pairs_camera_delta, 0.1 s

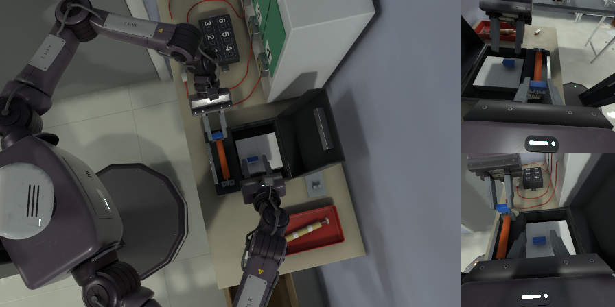R 66 24 1152, -18 -70 69, 98 -21 4, 46. L -37 -55 1158, 17 88 43, -98 21 -4, 31. Base. Camera 1248, 1 -16 -99

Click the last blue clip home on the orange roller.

R: position x=+0 y=-1 z=+4 | L: position x=+0 y=+0 z=+1 grip=-31 | base forward=+0 left=+0 turn_left=+0.0
